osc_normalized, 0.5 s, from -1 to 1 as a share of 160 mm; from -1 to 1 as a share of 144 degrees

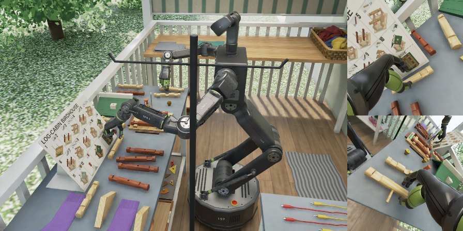R 448 -290 31, 0 0 -100, 0 100 0, 36, tips 15 22 124, 24 72 125, 7 73 125, -10 40 66, -21 39 59. L 596 396 69, 0 1 -100, -100 1 0, 36, tips 15 -21 124, 23 -73 125, 6 -72 126, -10 -40 66, -22 -39 59. Base. Camera 59 1535 942, 16 -83 -53, -98 -17 -3

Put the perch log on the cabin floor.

[0.002, -0.001, -0.064, 0.000, 0.000, 0.000, 0.25, 0.000, 0.000, 0.000, 0.000, 0.000, 0.000, 0.000, 0.000, 0.000, 0.000, 0.000, 0.000, 0.000, 0.000, 0.000, 0.000, 0.000, 0.000, 0.000, 0.000, 0.000, 0.25, 0.000, 0.000, 0.000, 0.000, 0.000, 0.000, 0.000, 0.000, 0.000, 0.000, 0.000, 0.000, 0.000, 0.000, 0.000, 0.000, 0.000, 0.000]
